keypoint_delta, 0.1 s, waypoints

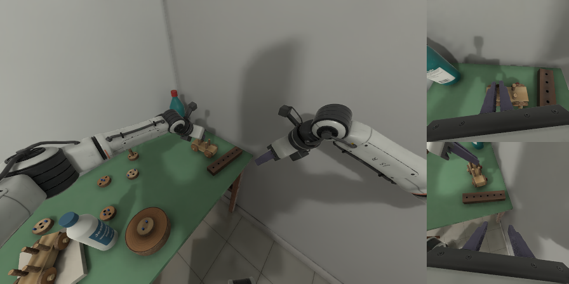R 196 408 347, -20 90 38, 89 0 47, 59. L -59 461 535, 28 76 59, 90 0 -43, 9. Base. Head -6 43. Camera 1263, 0 68 73, 100 0 0

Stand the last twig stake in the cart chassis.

R500499501500500499499499500 L500500500513502491484502505 B500500500 E498500
